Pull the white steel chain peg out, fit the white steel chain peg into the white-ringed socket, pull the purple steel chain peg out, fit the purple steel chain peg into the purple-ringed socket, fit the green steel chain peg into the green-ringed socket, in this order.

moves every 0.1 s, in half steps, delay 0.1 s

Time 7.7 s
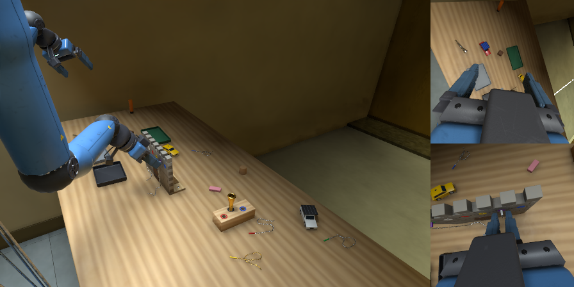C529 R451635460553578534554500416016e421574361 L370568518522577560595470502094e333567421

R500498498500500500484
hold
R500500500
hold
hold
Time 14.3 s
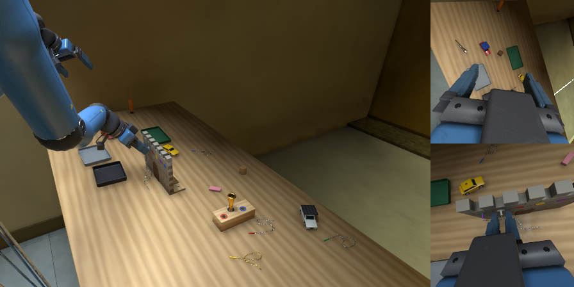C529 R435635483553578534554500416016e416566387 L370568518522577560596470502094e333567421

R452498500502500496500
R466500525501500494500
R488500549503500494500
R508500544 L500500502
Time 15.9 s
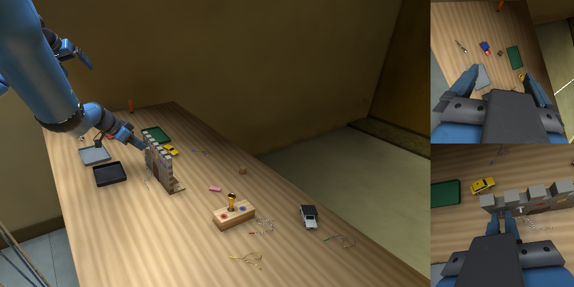C529 R431635491556574536554500416009e412560398 L370568518522577560596470502094e333567421

hold
hold
hold
R494500495
R485500489
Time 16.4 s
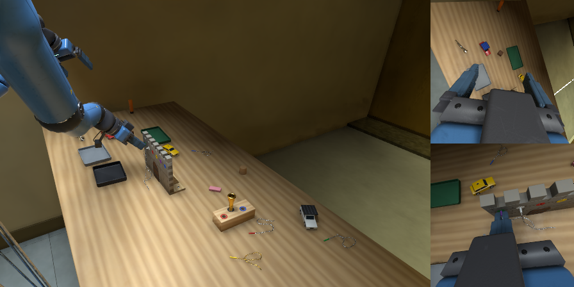C529 R431635491556574536554500416003e412560398 L370568518522577560595470502094e333567421

R479500486
R476500480
R479498466
R486498447
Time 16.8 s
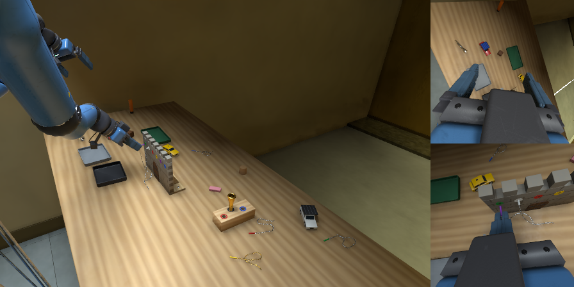C529 R427635489556574536554500416003e411562395 L370568518522577560596470502094e333567421

R511500433
R538500423
R554500419
R556500419
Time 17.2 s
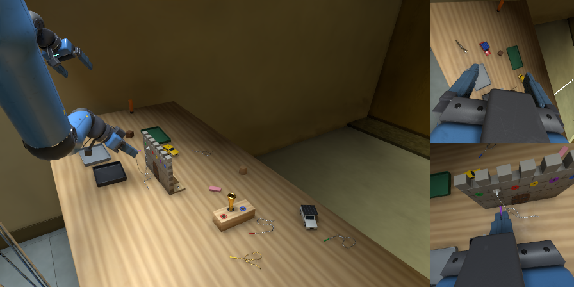C529 R428635475556575536555500416003e414570378 L370568519523577560595470502094e333567421

R554500423
R553500433
R551500462
R547500488
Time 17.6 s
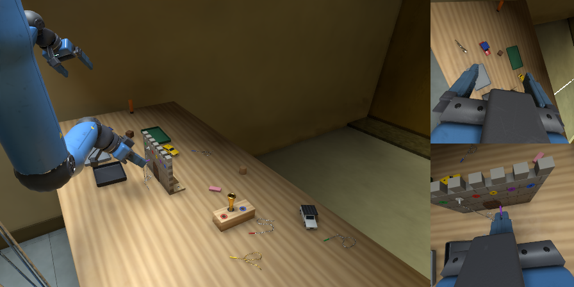C529 R440635458556575536555500416003e420574360 L370568518522577560595470502094e333567421

R534500503
R519500508
R508500505
hold
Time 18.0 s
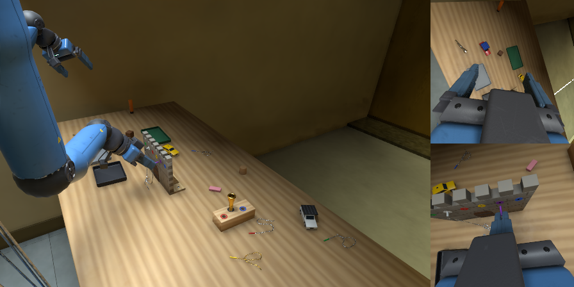C529 R448635458556574536554500416003e421574358 L370568518522577560595470502094e333567421

hold
hold
hold
R502500502
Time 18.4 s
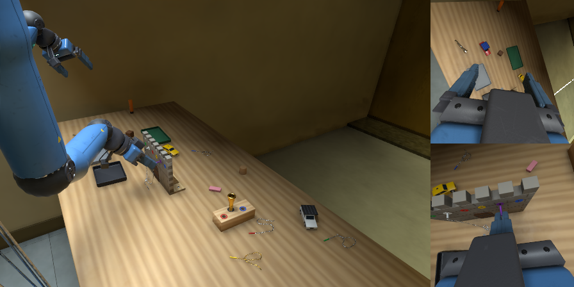C529 R448635458556574536554500416003e421574358 L370568518522577560595470502094e333567421

hold
R504498504
R504498504
R506500501
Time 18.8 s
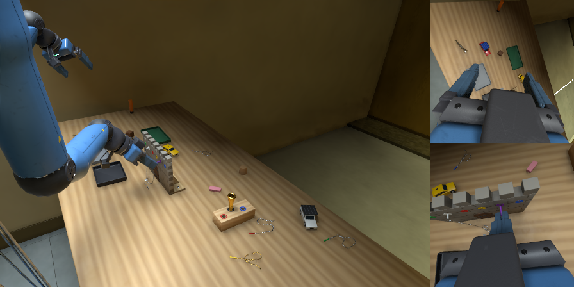C529 R449635458556574536554500416003e421574359 L370568518522577560595470502094e333567421

R506500501
hold
hold
hold
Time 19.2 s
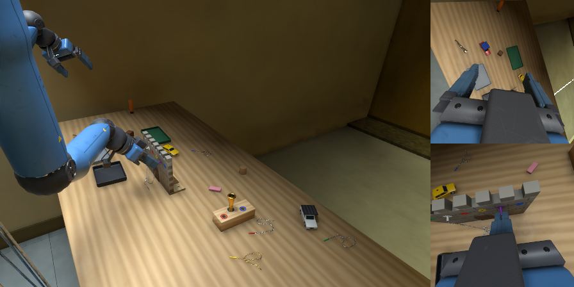C529 R450635459556574536554500416003e421574359 L370568518522577560595470502094e333567421

R504500504
R508500505
R511500507
R511500507
R508500505
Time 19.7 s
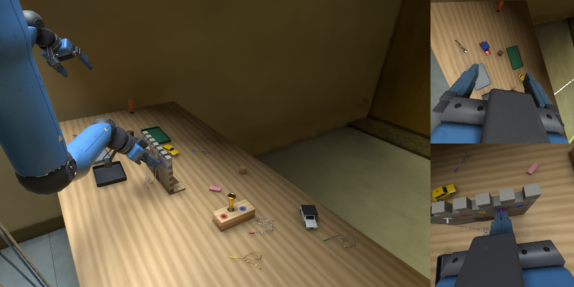C529 R451635459556574536554500416003e421574360 L370568518522577560595470502094e333567421

hold
R502500502
hold
hold
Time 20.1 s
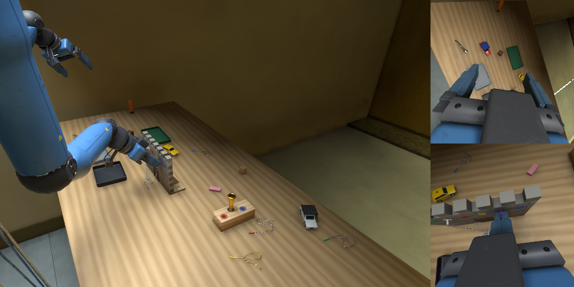C529 R451635460556574536554500416003e421574360 L370568518522577560595470502094e333567421

hold
hold
R502500502500500500513
hold
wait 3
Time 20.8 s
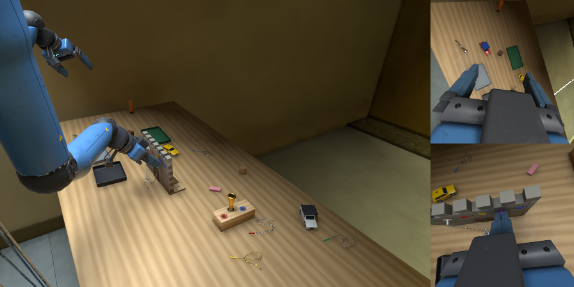C529 R451635460556574536554500416005e421574360 L370568518522577560595470502094e333567421

hold
hold
hold
hold
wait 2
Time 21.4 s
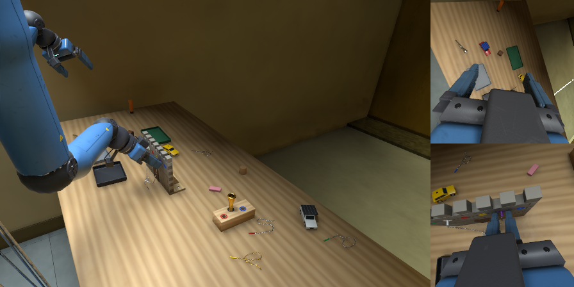C529 R451635460556574536554500416016e421574361 L370568518522577560595470502094e333567421

hold
R485496491500500500510
R472492480502502500500
R459488465506508503500
R458482451513518509500
R482472431523532514500
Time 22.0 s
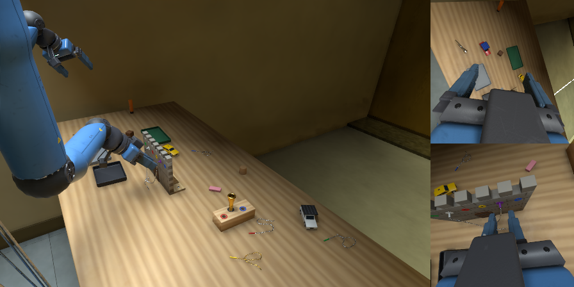C529 R446633456556574536552502415026e421574356 L370568519522577560596470502094e333567421

R515462418532542517500
R543458414536546521500
R560460419536548521500
R570464426536550521500
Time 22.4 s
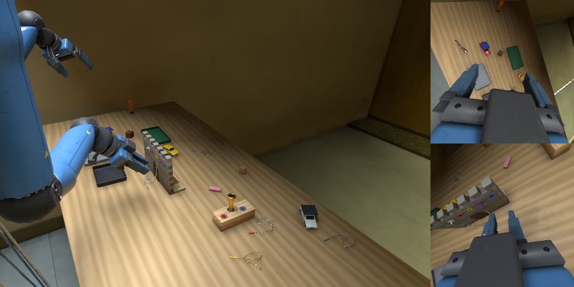C529 R447626439557574536525527407026e423574339 L370568518522577560595470502094e333567421

R579466433536548521500
R588472443536548519500
R594478452536546519500
R599484462536546519500
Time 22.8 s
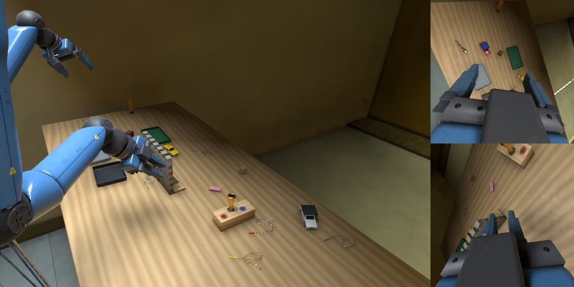C529 R464619425558574535485552416026e418571325 L370568518522577560595470502094e333567421

R604488467534546517500
R606488473534546517500
R608492475534544517500
R609494479534544517500
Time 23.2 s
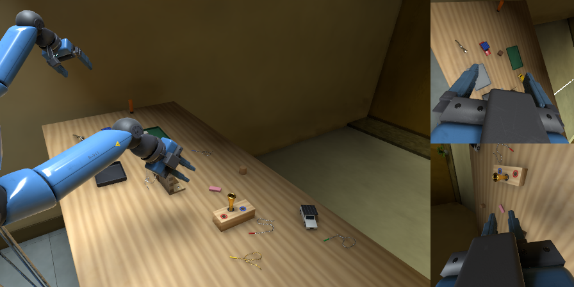C529 R486616417559573535451566443026e409572330 L370568518522577560595470502094e333567421

R609496481534544517500
R609498483536544517500
R609498483536544517500
R609498485534542517500
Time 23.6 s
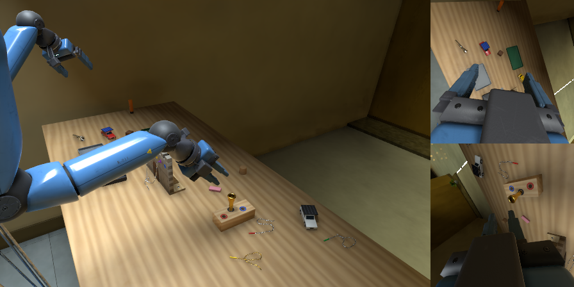C529 R510615413560572534429568482026e413574342 L370568518522577560595470502094e333567421

R609500485534542517500
R609500485534542517500
R609500483534542517500
R609500481536542519500
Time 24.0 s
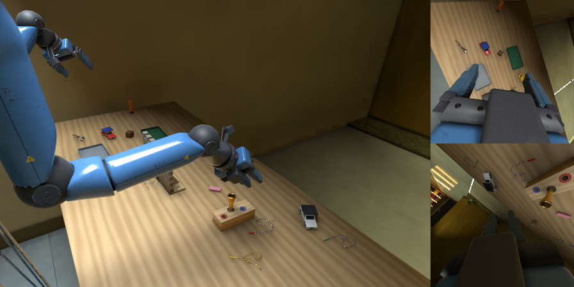C529 R534615409561572534421556523026e427574352 L370568518522577560595470502094e333567421

R607500481536542519500
R607500481534542517500
R607500481534542517500
R607500479536542517500
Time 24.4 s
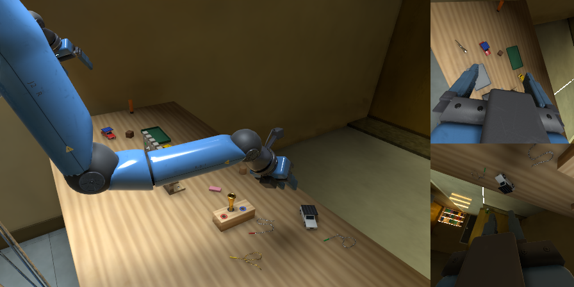C529 R557615405561571534428534560026e446571358 L370568518522577560595470502094e333567421

R605502479536542517500
R599502482529538516500
R587500483525530512500
R563500489515518507500
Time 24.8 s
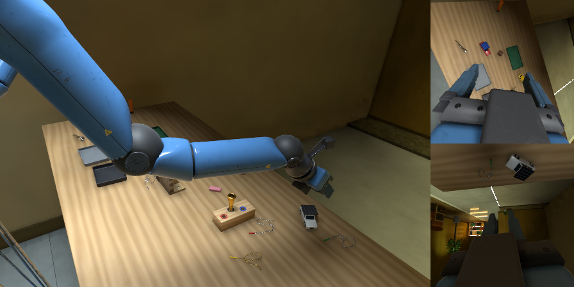C529 R580616401563571533448507585026e467561361 L370568518522577560595470502094e333567421

R542500493
R520500496
hold
hold
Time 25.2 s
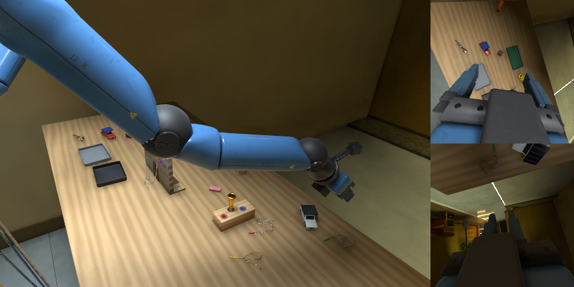C529 R591616399563571532454500589026e478553362 L370568518522577560596470502094e333567421

R498498502
hold
R500508500e500508500 L500506500e500508498
R500520500e500520500 L500520500e500520498
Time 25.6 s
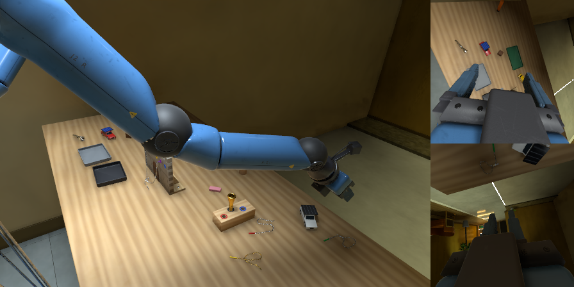C529 R590616399563571532454500589026e478554363 L370568518522577560595470502094e333567421

R500532500e500534500 L500534500e500534498
R500542500e502538500 L500542500e498542498
R500552500e506536501 L500552500e498544494
R500548500e504536500 L500548500e498542494
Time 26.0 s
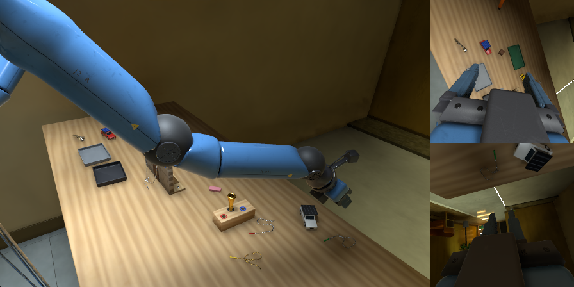C529 R590623399563571532454500589026e479560363 L370575518522577560595470502094e333574421

R500540500e500540500 L500540500e498540498
R500538500e500540500 L500538498e500540500
R500536500e498542500 L498536498e500540500
R500538500e500542500 L498540500e500542500
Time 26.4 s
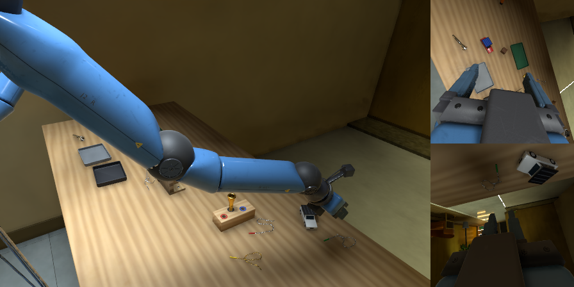C529 R590633399563571532454500589026e479568363 L370585518522577560595470502094e333583420

R500540500e500542500 L500540500e500542500
R500540500e500542500 L500540500e500542500
R500540500e500542500 L500540500e500542500
R500540498e500542500 L500540500e500542500
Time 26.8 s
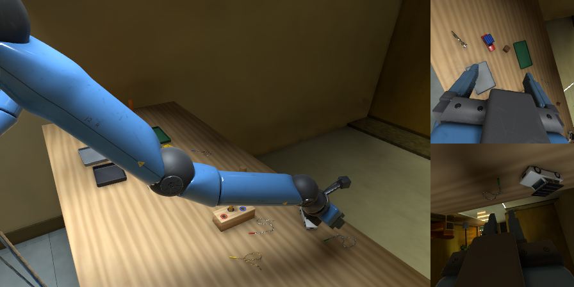C529 R591642399563571532454500589026e479577363 L370594518522577560595470502094e333592420

R500536498e498544498 L500536500e500540500
R500526500e494546499 L500526500e502538506
R498514500e496528498 L500514500e500524504
hold
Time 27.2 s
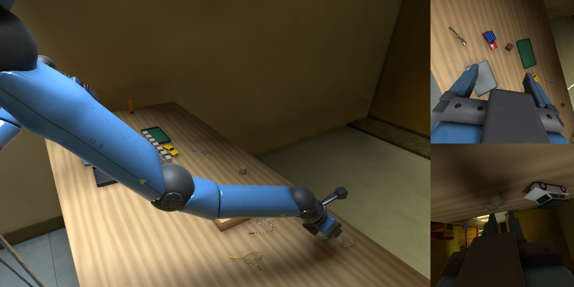C529 R591650399563571532454500589026e479587363 L370602518522577560595470502094e333601421

hold
hold
R500500500
R500500500500500500492
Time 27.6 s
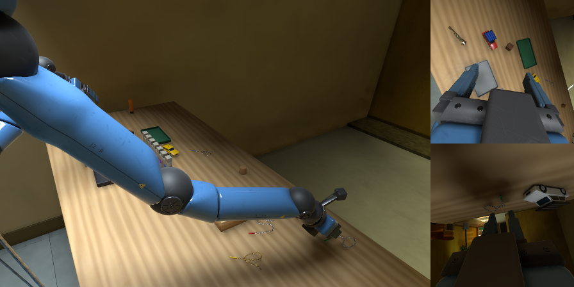C529 R590650399563571532454500589026e478588363 L370602518522577560595470502094e333602421

R500510502
R498524504
R498530504
R500528504
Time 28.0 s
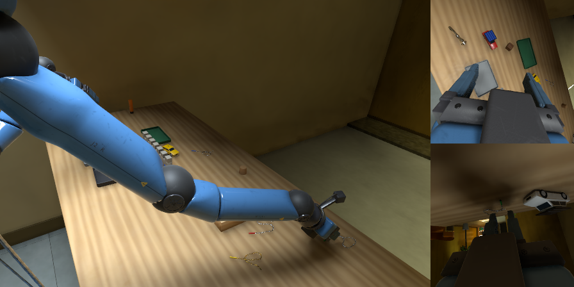C529 R590654400563571532454500589018e479587363 L370602518522577560595470502094e333602421

R500522502
R498516500
R500508498
hold
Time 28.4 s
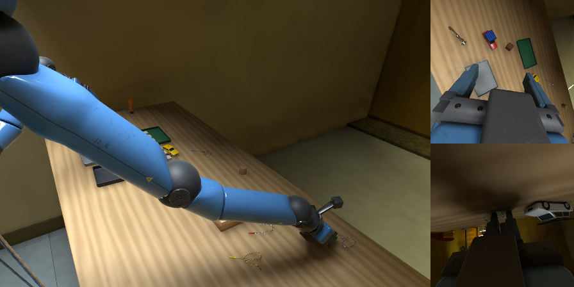C529 R590658400563571532454500589018e482584364 L370602518522577560596470502094e333602421

hold
hold
R498502500500498500482
hold
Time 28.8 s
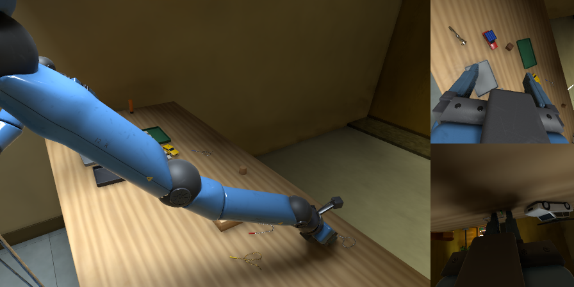C529 R590658400563570533454500589018e483584364 L370602518522577560595470502094e333602421

hold
hold
hold
hold
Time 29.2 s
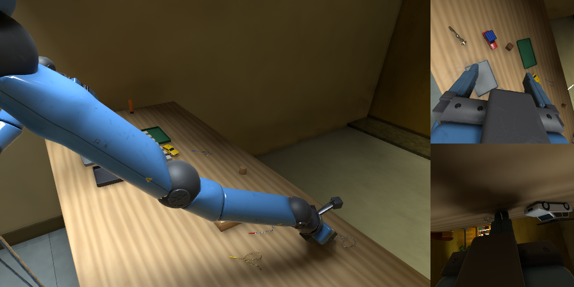C529 R590658400563570533454500589003e482584364 L370602518522577560595470502094e333602421

hold
hold
R485496491
R466492481
R450490472
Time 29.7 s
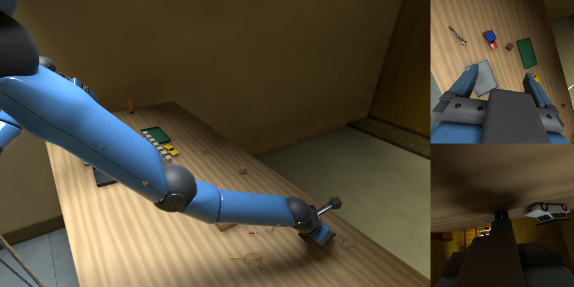C529 R588658399562571533453500589003e480586363 L370602519522577560596470502094e333602421

R439492467500498500500
R433498463500496500500
R433500461
R435500463502498500500
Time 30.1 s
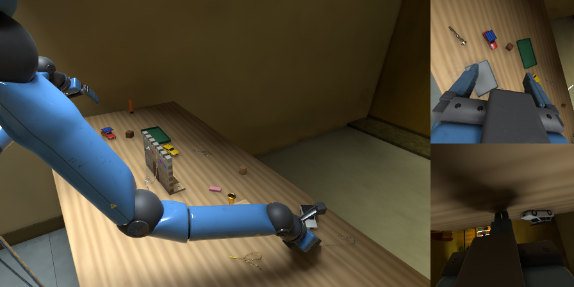C529 R574657391562571534452500588003e463599358 L370602518522577560595470502094e333602421

R437502465
R441502469500498500500
R450504472
R464506479500498500500
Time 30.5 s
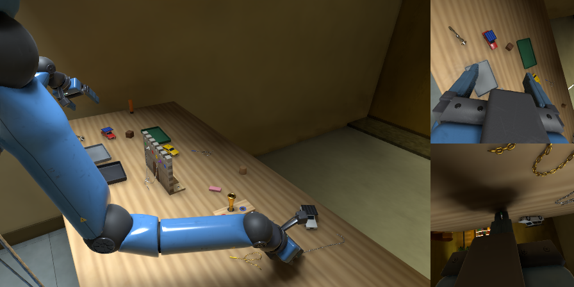C529 R561657384562571535451500587003e447605353 L370602518522577560596470502094e333602421

R479506488
R492504495
R498502498
hold
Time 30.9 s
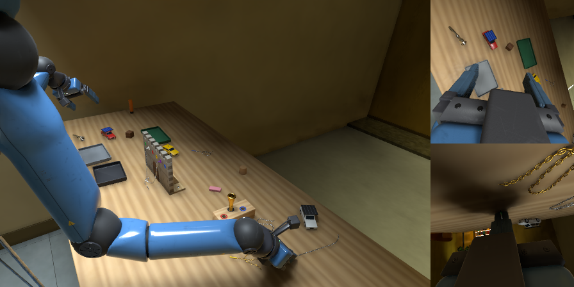C529 R557658382561571535450500587003e442607352 L370602518522577560595470502094e333602421

hold
R500500500500500500515
hold
hold
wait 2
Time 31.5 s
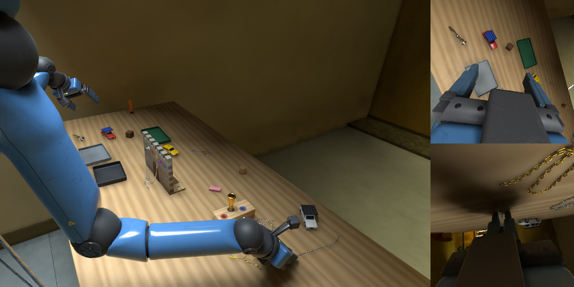C529 R556658382561571535450500587018e442607352 L370602518522577560595470502094e333602421

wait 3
R500496500497500506500
R502492500493500513500
R502492502488500521500
R502494502484500527500
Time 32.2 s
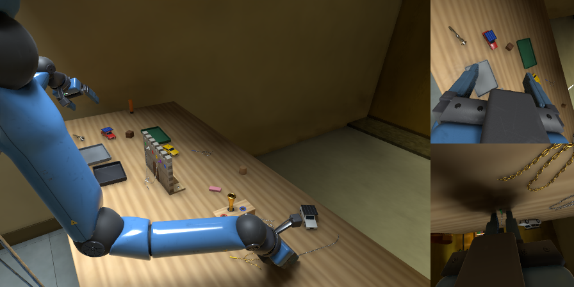C529 R557658382558574533450500587018e444606352 L370602518522577560595470502094e333602421

R502498500483500532500
R502500500481500534500
R502502502481500534500
R502502502481500532500
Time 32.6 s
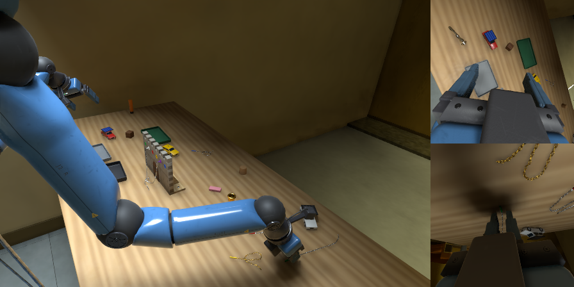C529 R557657382539589523451500587018e455602355 L370602518522577560595470502094e333602421

R502502500481500532500
R502504500483500532500
R500504500484500529500
R500504500486500527500
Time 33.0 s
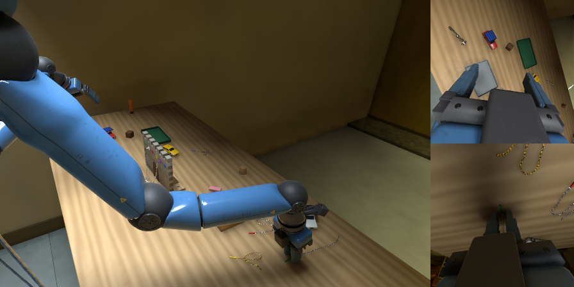C529 R558658382516598509451500587018e470594360 L370602518522577560595470502094e333602421

R500504500488500519500
R500506500493500513500
R498510500497500506500
R500510500
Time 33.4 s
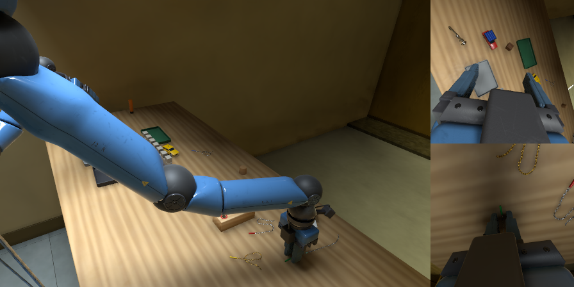C529 R557660382501600501451500587018e481586363 L370602518522577560596470502094e333602421

hold
hold
hold
R500502500500500500482
hold
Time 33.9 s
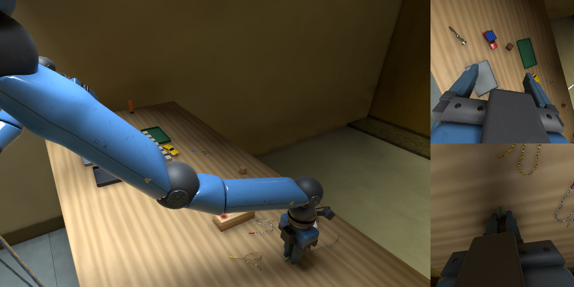C529 R557661382500600500451500587018e481585364 L370602518522577560595470502094e333602421

hold
hold
hold
hold
hold
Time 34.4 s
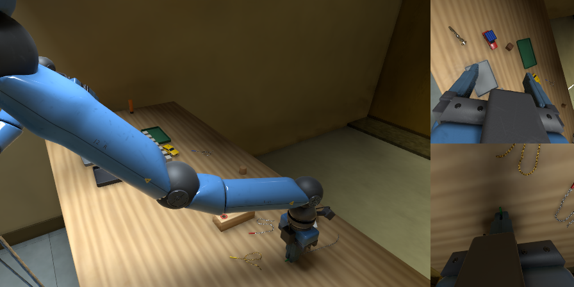C529 R557661382500600500451500587003e481585364 L370602518522577560595470502094e333602421

hold
R500480498
R500456500500500498500
R500434502503492488500
R498420502504484478500
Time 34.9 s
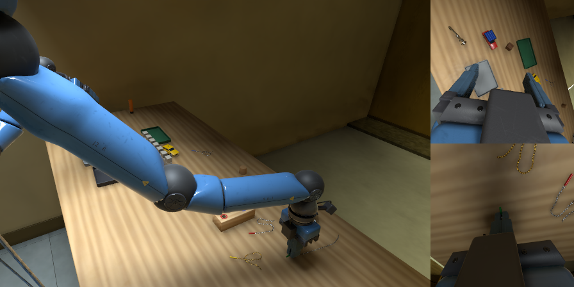C529 R558654382502600500450501587003e480586363 L370602518522577560596470502094e333602421

R494408502504474472500
R493402507501464468500
R493402507497460466500
R493402507495462464500
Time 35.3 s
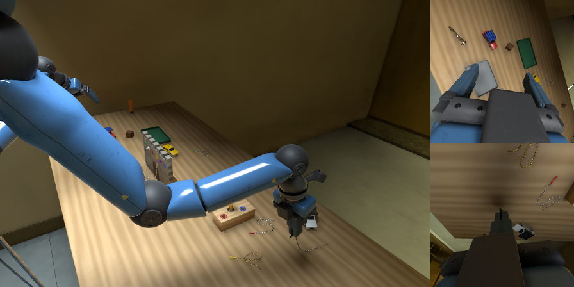C529 R556634383524597505434513574003e468595361 L370602518522577560595470502094e333602421

R487404509495462464500
R479406512493462464500
R463412519491462465500
R444420527491462463500
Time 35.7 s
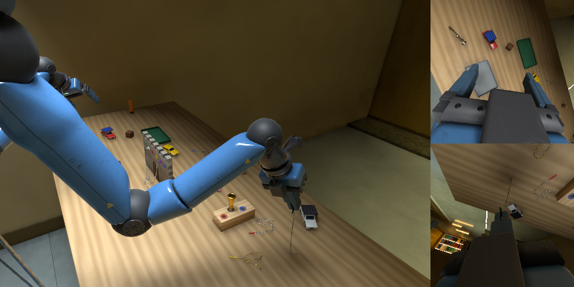C529 R552613385547587511422535552003e459600360 L370602518522577560596470502094e333602421

R425438536489462469500
R409458546486460477500
R400478552485458487500
R394494553484458495500
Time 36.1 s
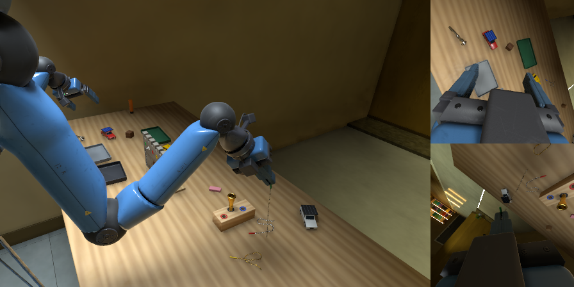C529 R535601394560577520420556524003e444606358 L370602518522577560596470502094e333602421

R390502553484456497500
R390504553484454499500
R390504553484454501500
R388504555484452503500
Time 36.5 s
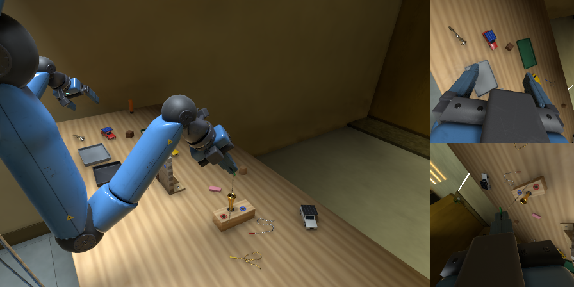C529 R511601405554579529419558490003e432608356 L370602518522577560596470502094e333602421

R389504559482452505500
R391504561483450507500
R391504565485450507500
R393502567488450503500
